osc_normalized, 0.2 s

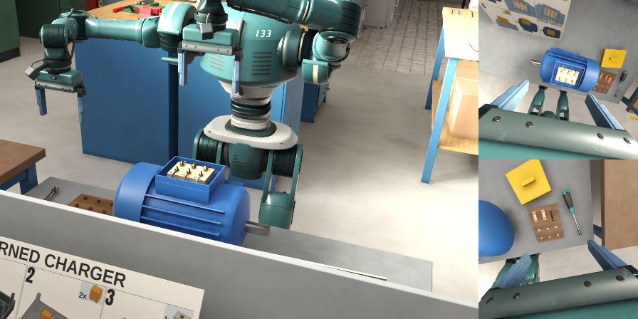R 370 -419 301, 0 0 -100, -1 -100 0, 110. L 470 29 479, 0 0 -100, 0 -100 0, 110. Base. Camera 1551 392 850, -87 -23 -44, -28 96 5

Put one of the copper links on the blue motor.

[0.000, 0.000, 0.000, 0.000, 0.000, 0.000, -1.00, 0.000, 0.000, 0.000, 0.000, 0.000, 0.000, -1.00, 0.102, 0.125, -0.030]
